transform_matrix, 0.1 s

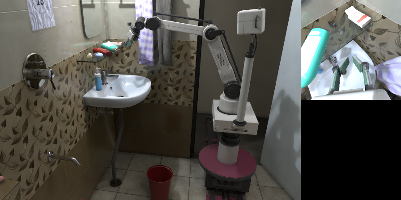R 873 -95 1179, 57 -34 -75, -51 -86 0, 14. Base. Camera 296 1839 1567, 18 -90 -40, -98 -19 -1
matrix: 0.645 -0.509 0.570 0.873 -0.380 -0.861 -0.338 -0.095 0.663 0.002 -0.749 1.179; gripper: 0.014
base: 0.000 0.000 0.000

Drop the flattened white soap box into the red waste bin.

matrix: 0.580 -0.560 0.592 0.917 -0.389 -0.828 -0.404 -0.142 0.716 0.004 -0.698 1.215
